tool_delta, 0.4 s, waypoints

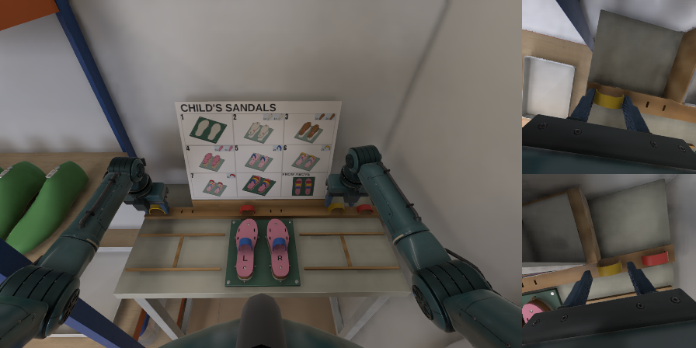R 238 568 482, 0 98 20, 100 0 1, 62. L -323 595 477, 0 98 21, 100 0 1, 49. Base. Head 0 43. Camera 625, 0 68 73, 100 0 0

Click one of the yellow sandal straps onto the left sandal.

R500500500500500500500 L504502482500500500496 B500500500 E500500
